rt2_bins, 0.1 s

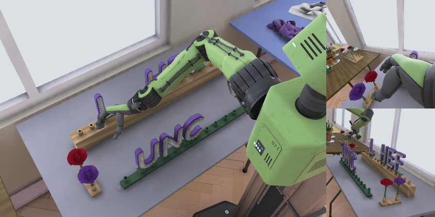R 457 -437 1038, 58 40 -71, 56 -83 -1, 69, tips 15 5 124, 20 88 126, 4 88 125, -13 89 122. Base. Camera 526 276 2055, -24 -57 -79, -92 38 1

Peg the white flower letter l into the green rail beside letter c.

0 130 119 131 128 128 126 73 128 128 128 128 128 128 128 128 128 128 128 128 128 128 128
